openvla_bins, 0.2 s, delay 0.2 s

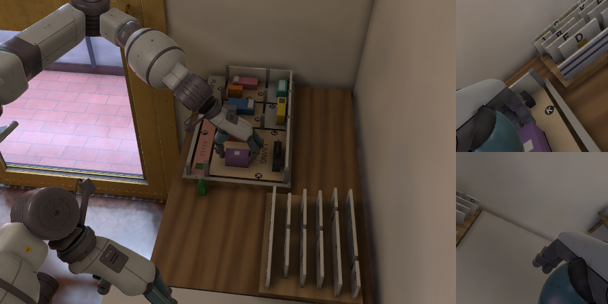R -166 272 859, 0 72 69, 93 26 -27, 119, tips 21 -14 152, 30 130 154, 6 130 155. L 29 7 1424, 5 65 76, -99 -7 12, 67, tips 22 -13 153, 30 -100 155, 6 -100 154. Base. Camera 1042, 0 -72 -70

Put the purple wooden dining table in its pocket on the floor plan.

128 128 128 128 128 128 255 128 128 128 128 128 128 128 128 128 127 129 128 127 127 129 110 128 128 128 128 128 128 128 128 128 128 128 128
